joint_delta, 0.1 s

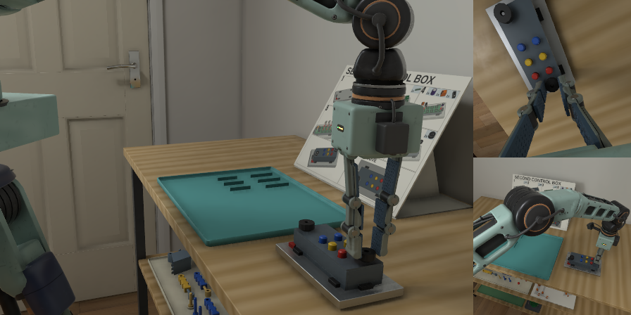R joints -2 67 -10 50 11 64 54, 701 -21 77, 0 0 -100, 87 49 0, 24. Torso joints 398. Base. Camera 708 -655 338, -28 93 -24, 96 29 0

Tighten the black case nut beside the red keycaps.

R482506455498548503735476 B500500500
